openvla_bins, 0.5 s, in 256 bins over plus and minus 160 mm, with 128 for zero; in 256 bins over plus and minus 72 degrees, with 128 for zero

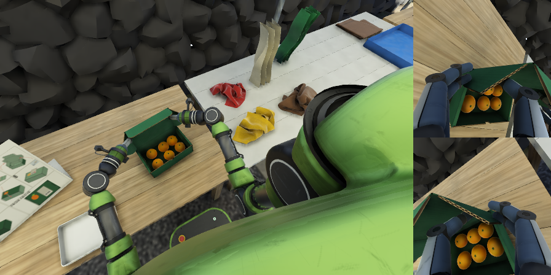R -146 -102 862, -52 -10 85, 85 -6 52, 27, tips 0 -22 144, 12 19 145, -12 26 146. L -363 44 777, -13 -24 96, 53 -84 -13, 35, tips 0 27 146, 12 -25 147, -12 -26 147. Base. Head -29 60. Camera 1669, 0 -49 -87

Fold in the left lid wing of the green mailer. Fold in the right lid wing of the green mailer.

129 128 128 127 128 128 63 128 124 129 128 130 128 128 131 128 128 128 128 128 128 128 39 128 128 128 128 128 128 128 128 128 128 128 128 128 128
